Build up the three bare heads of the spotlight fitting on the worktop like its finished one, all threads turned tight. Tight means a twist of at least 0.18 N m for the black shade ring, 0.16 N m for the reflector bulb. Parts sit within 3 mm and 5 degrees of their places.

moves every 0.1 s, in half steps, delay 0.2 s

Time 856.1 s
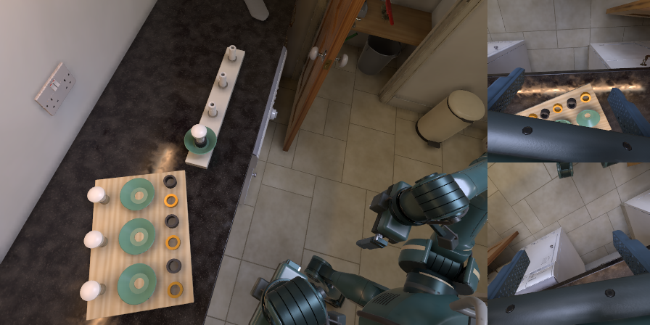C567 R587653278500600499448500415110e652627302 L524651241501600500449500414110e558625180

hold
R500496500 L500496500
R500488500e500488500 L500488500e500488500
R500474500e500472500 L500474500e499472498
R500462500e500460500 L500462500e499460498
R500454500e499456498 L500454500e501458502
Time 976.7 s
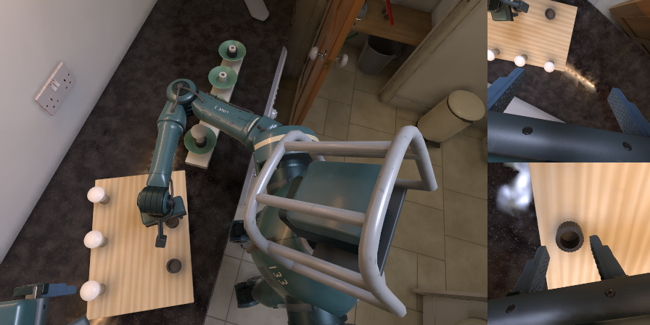C567 R461711291500600501406500466054e472659365 L449611230501600500513500401110e512585204

R498534501
R498534501
R500530500
R500524500
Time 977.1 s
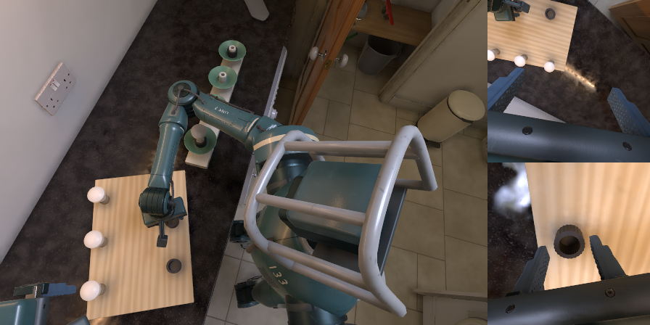C567 R461717291500600499406500466054e472662366 L449611230501600500513500401110e512585204

R500514500
R500504500
R500500500
R500500500500500500482
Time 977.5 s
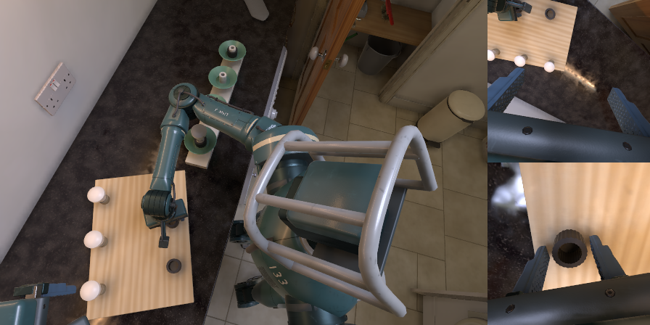C567 R460721291500600499406500466054e473664366 L449611230501600500513500401110e512585204

hold
hold
hold
hold
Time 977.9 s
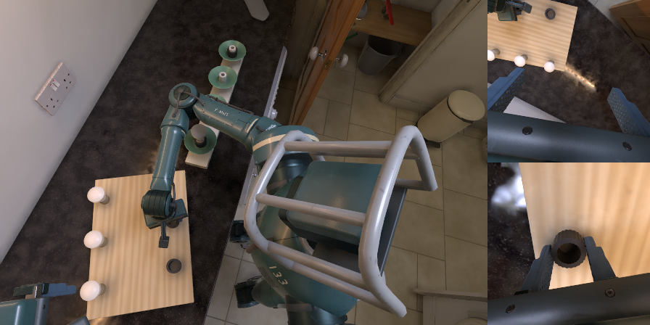C567 R460721291500600499406500466041e473664366 L449611230501600500513500401110e512585204

hold
R501478502
R499456507
R494432526
R490422549
R487434577500498500500
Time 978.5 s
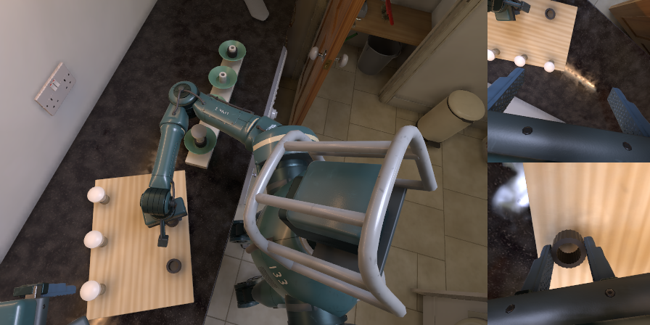C567 R460716292500600499406500466040e473662366 L449611230501600500513500401110e512585204

R487458598502498499500
R490476612502498499500
R492488616503498501500
R496494618503498501500
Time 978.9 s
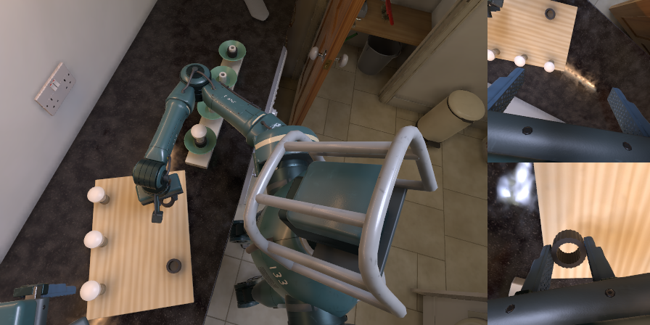C567 R458703307500600499406500465040e481656378 L449611230501600500513500401110e512585204

R500494621502498499500e594488560
R504494625502498499500e597484552
R509492625503496501500
R516492621
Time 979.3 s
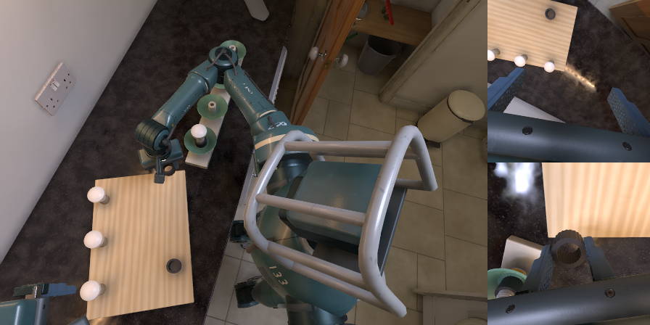C567 R457701331500600499407500463040e500654393 L449611230501600500513500401110e512585204

R519492624502498499500
R525494625502498499500
R529492625502498499500
R536492624504498498500
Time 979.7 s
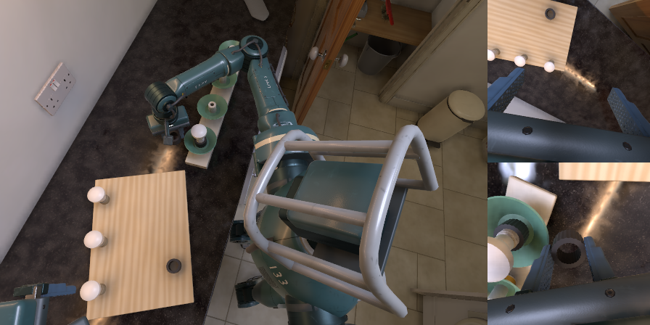C567 R460699357500600499408499462040e522651401 L449611230501600500513500401110e512585203

R539492622e574498503
R544492619502496499500e570502499
R551492618
R557492617502498499500
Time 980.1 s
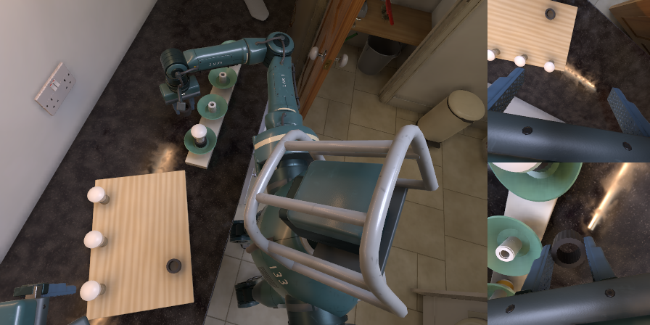C567 R467698383500600499408500460040e539650402 L449611230501600500513500401110e512585203

R559492613502498499500
R561492608502498499500
R560494597502498499500e535504493
R544504569502498499500e522506495
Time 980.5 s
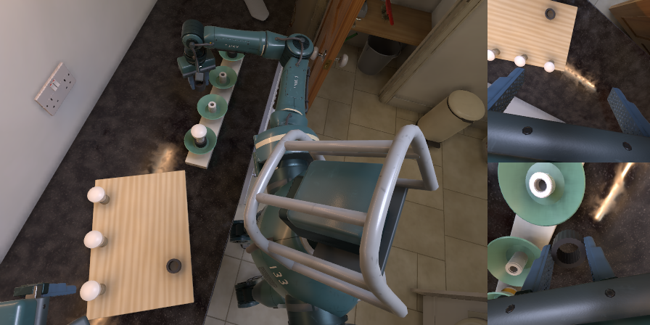C567 R478697408500600499409499459040e553649401 L449611230501600500513500401110e512585203

R525514539
R510512515
hold
R500500500
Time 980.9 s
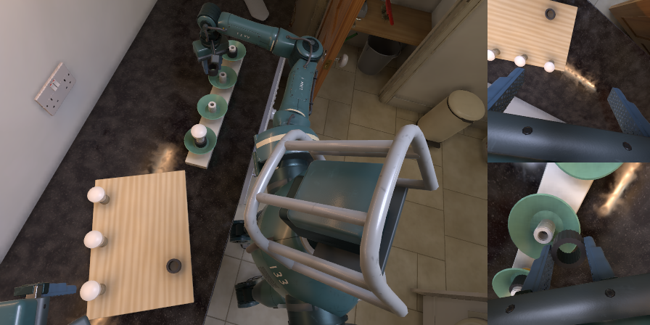C567 R488698423500600499409499458040e558649400 L449611230501600500513500401110e512585203

hold
R502500499
R517500498
R535500497
R539502497
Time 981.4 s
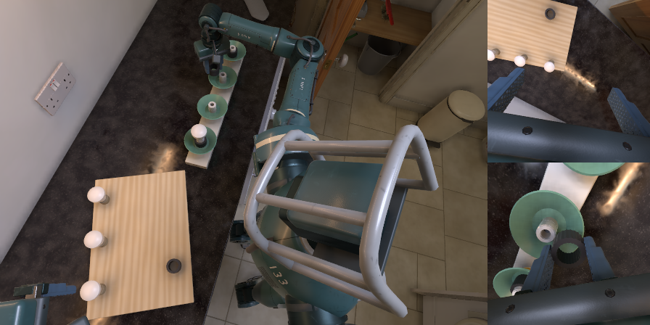C567 R488698424500600499409500458040e559649399 L449611230501600500513500401110e512585203

R535506497
R520510498
R506510499
R500512500
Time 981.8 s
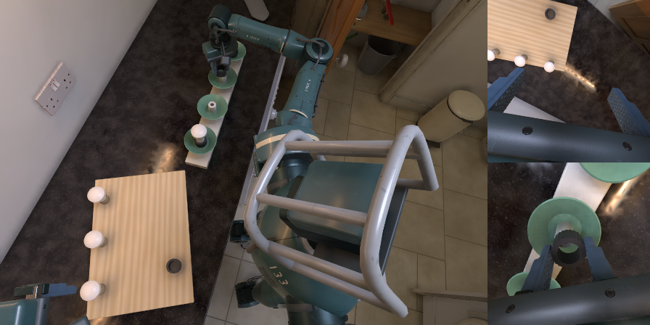C567 R496699423500600499409499458040e566648397 L449611230501600500513500401110e512585203

R500514500
R500510500
hold
hold
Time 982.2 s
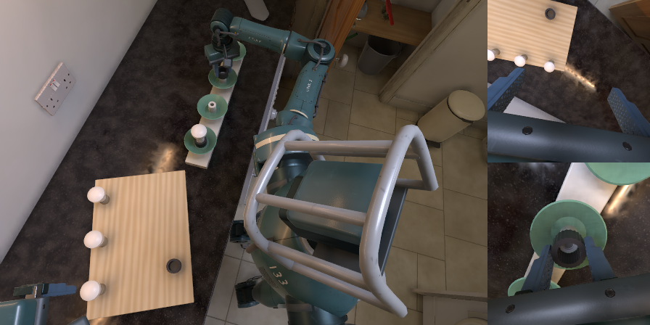C567 R496702423500600499409500458040e567648397 L449611230501600500513500401110e512585203

hold
R500516500
R500530500
R500532500
R500524500e496508502
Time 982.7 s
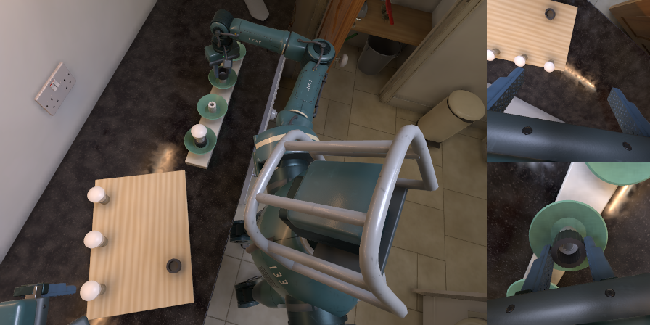C567 R496703423500600499409500458040e567648397 L449611230501600500513500401110e512585203

R500514500
hold
R499502498
hold
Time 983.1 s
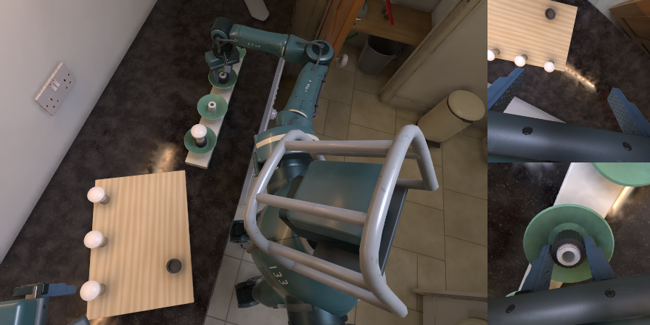C567 R496708423500600499409499458040e567650397 L449611230501600500513500401110e512585203

R499502498500506500500
R499502498500544500500
R499502498501586502500e498502501
R497502499501608502500
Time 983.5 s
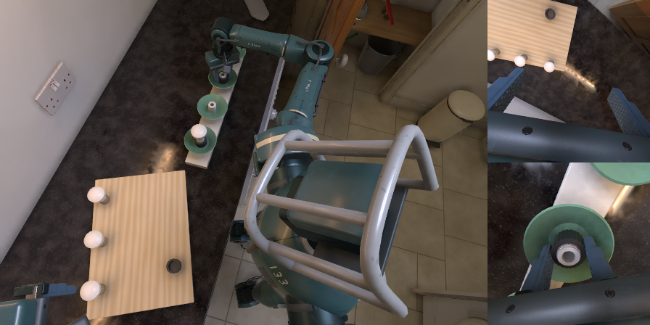C567 R496708423500600499409500459040e567650397 L449611230501600500513500401110e512585203

R497502499502612504500
R496502497502612504500e500498500
R496502497502612504500
R496502497502612504500e500502500
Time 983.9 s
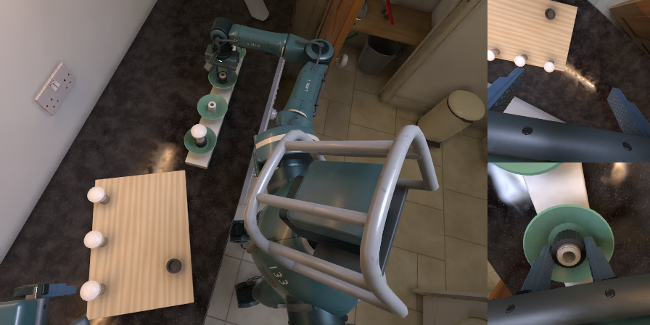C567 R496708423501600500407501537040e566649397 L449611230501600500513500401110e512585203

R496502497503610505500
R496502500503612505500e500502500
R496502500503610505500
R496502500503612505500e500500500
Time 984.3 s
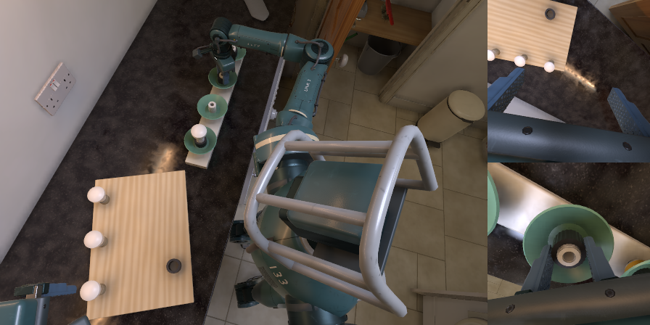C567 R496708423501600499454501589040e566649397 L449611230501600500513500401110e512585204

R496502500505612504500
R496502500504612503500e498500501
R496502500504612503500
R496502500504612503500e498502501
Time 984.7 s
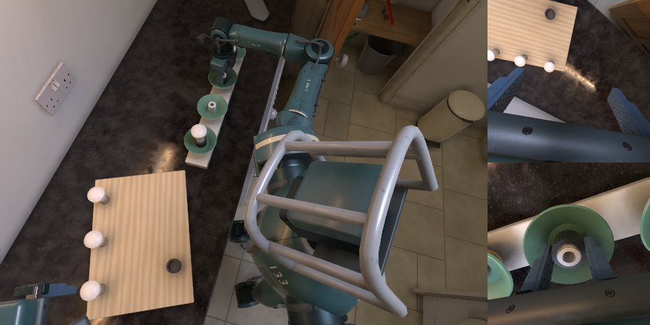C567 R496709423500600499533501594040e566648397 L449611230501600500513500401110e512585204

R496502500504610503500
R496502502502612504500e498504501
R496502502502612504500
R496502502502612504500
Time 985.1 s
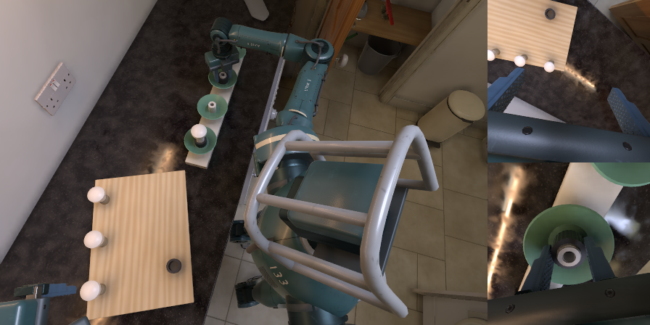C567 R496709423501600500595499532040e566648397 L449611230501600500513500401110e512585203

R496502502502612504500e500500500
R498502501502614504500
R498502501502608504500
R498502501504594503500e500498500
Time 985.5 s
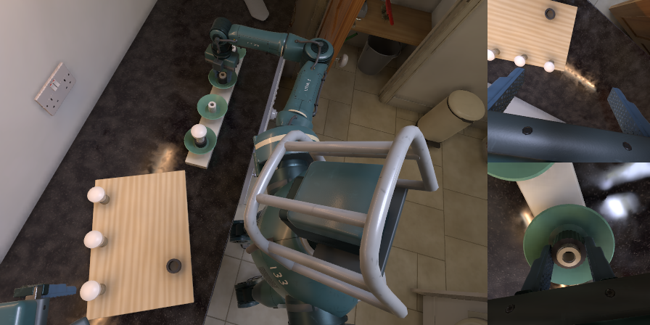C567 R497709423501600499588498453040e566648397 L449611230501600500513500401110e512585203

R498502501504574503500
R498500501502542504500
R498500501502514504510
hold
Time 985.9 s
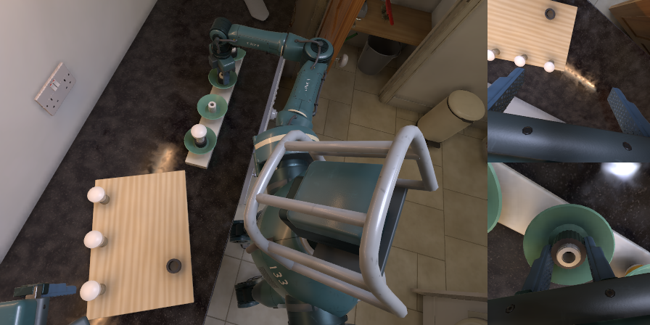C567 R497709423502600499548498412040e566648397 L449611230501600500513500401110e512585204

hold
hold
R500500500500494500500
R500500500499456498500e496506502
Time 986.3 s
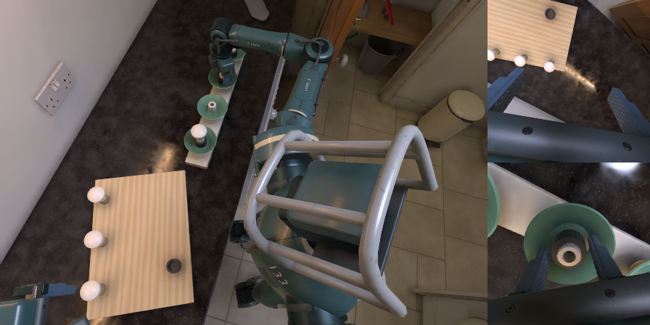C567 R496709423500600499543499410050e566648397 L449611230501600500513500401110e512585204

R500500500499414498500
R500502500499392498500e498504501
R500500500499390498500
R500500500499388498500e500502500
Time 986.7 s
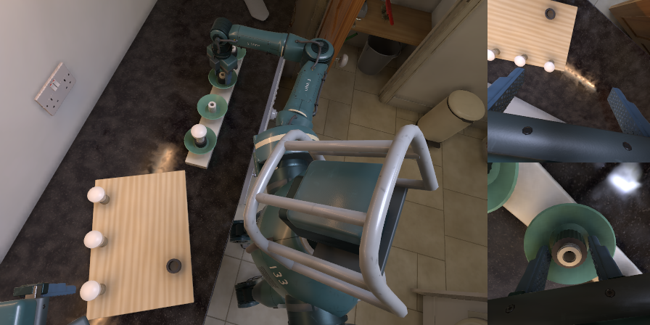C567 R496709423500600499569499427050e566648397 L449611230501600500513500401110e512585203

R500500500499390498500
R500500500501388497500e498504501
R500500500501390497500
R500500500498390496500e498502501
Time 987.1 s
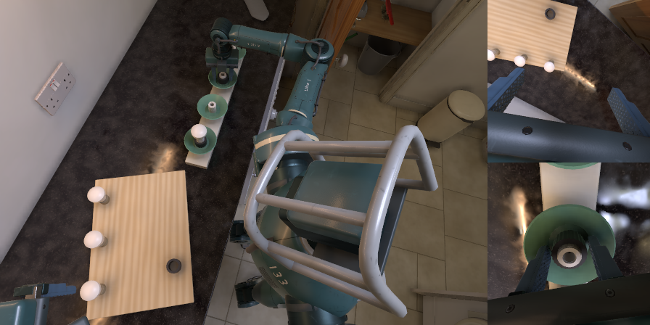C567 R496709423500600499600500510050e566648397 L449611230501600500513500401110e512585203

R500500500498390496500
R500500500499388498500e498504501
R500500500499388498500
R500500500499388498500e498504501
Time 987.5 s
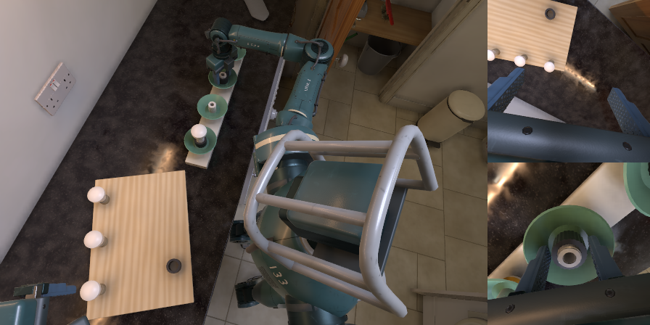C567 R496709423501600500562500579050e566648397 L449611230501600500513500401110e512585203

R499500498499390498500
R499500498498392496500e498502501
R500500500498390496500
R500500500499390498500e498504501
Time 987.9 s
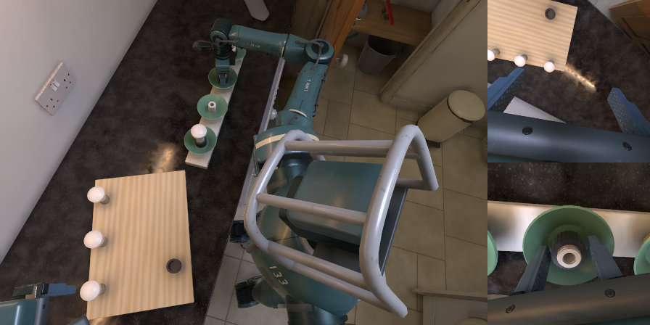C567 R496709423500600500484500599050e566649397 L449611230501600500513500401110e512585203

R500500500499390498500
R500500500499390498500e498504501
R500500500498390496500
R500500500498388496500e498504501
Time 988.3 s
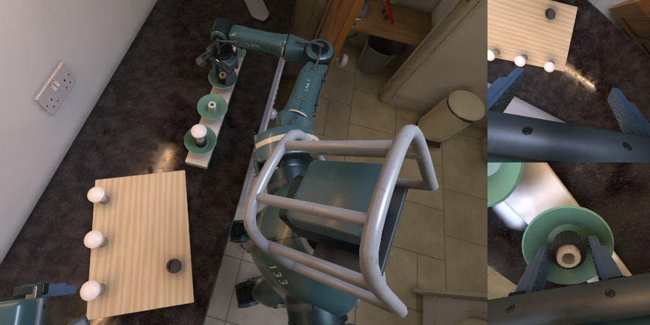C567 R496709423500600500418500558050e566649397 L449611230501600500513500401110e512585203

R500500500499392498500
R500500500499408498500
R500500500499428498486e498502501
R498500501499458498500
